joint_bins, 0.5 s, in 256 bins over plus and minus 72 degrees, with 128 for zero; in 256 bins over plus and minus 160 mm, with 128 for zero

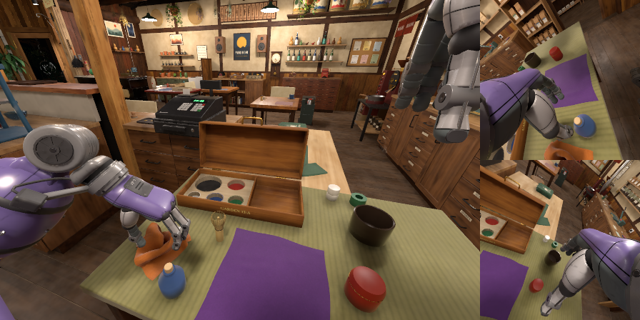R joints 152 23 -63 104 -90 115 -100, 419 -24 429, 0 0 -100, 100 0 0, 96, tips 15 -12 123, 21 106 124, 4 106 125, -13 107 122. L joints 21 58 40 133 102 -98 -26, 327 301 159, 0 0 -100, -51 86 0, 54, tips 15 -12 124, 24 -81 126, 7 -81 125, -10 -41 66. Torso joints 358. Base. Head 29 28. Camera 187 44 466, 78 43 -46, 48 -88 0

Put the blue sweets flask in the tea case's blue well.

128 128 128 128 128 128 128 255 128 128 128 128 128 128 128 128 128 128 128 128 122 123 120 126 121 132 114 143 128 128 128 128 128 128 128 128 128 128 128 128 128 128 128 128 128 128
